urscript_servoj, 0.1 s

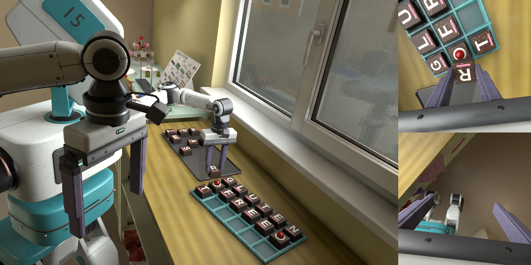R joints 155 28 -125 83 -37 102 -137, 401 -183 369, 0 0 -100, 0 -100 0, 128. L joints 84 99 -75 118 -85 97 -23, 310 472 90, 1 0 -100, -67 -74 -1, 45. Torso joints 276. Base. Camera 717 -503 726, -41 81 -42, 87 49 10
servoj([2.7077, 0.4832, -2.1808, 1.4478, -0.6412, 1.7747, -2.3967]) # right
rq_move(0) # right
servoj([1.4697, 1.7258, -1.3159, 2.0553, -1.4903, 1.6968, -0.4028]) # left
rq_move(166) # left
set_torso([0.276])
set_base([0.000, 0.000, 0.0000])

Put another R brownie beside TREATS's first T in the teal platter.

servoj([1.4627, 1.6878, -1.3062, 2.0652, -1.4878, 1.6951, -0.5212]) # left
set_base([0.000, 0.000, -0.0003])
